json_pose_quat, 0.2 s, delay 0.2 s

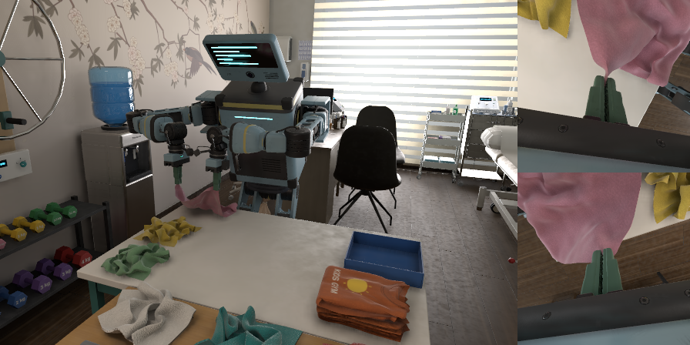R 369 -250 943, 5 3 -100, 99 -13 4, 2. L 388 -65 945, 5 -3 -100, -100 2 -5, 2. Base. Camera 1657 541 1420, -91 -31 -28, -33 94 2
{"right": {"position": [0.369, -0.250, 0.943], "rotation": [0.004, 0.750, 0.661, 0.027], "gripper": 0.002}, "left": {"position": [0.388, -0.065, 0.945], "rotation": [0.007, -0.699, 0.715, -0.027], "gripper": 0.002}, "base": [0.000, 0.000, 0.000]}

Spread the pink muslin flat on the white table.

{"right": {"position": [0.378, -0.222, 1.011], "rotation": [0.019, 0.728, 0.684, 0.042], "gripper": 0.000}, "left": {"position": [0.389, -0.016, 1.012], "rotation": [0.020, -0.699, 0.714, -0.040], "gripper": 0.000}}
